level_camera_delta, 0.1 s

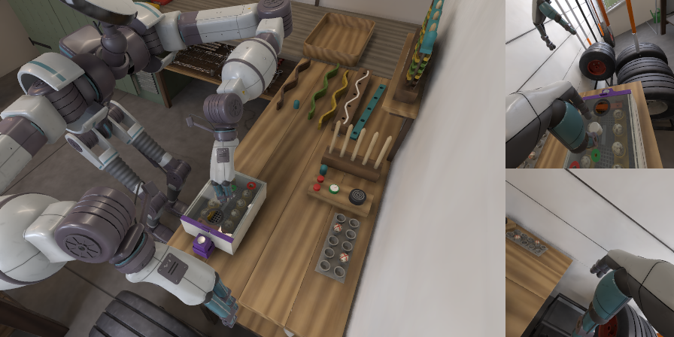R -116 597 171, -1 100 0, 90 1 -44, 119, tips 21 -14 152, 30 130 154, 6 130 155. L -100 742 511, 1 100 -2, -6 2 100, 18, tips 21 -31 153, 23 -85 155, 9 -54 89. Base. Camera 880, -1 78 63, 100 2 0

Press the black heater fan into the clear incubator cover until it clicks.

R500500500t500500500i500500500m500500500 L500490500502500501501t500500500i500500500m500500503 B500500500
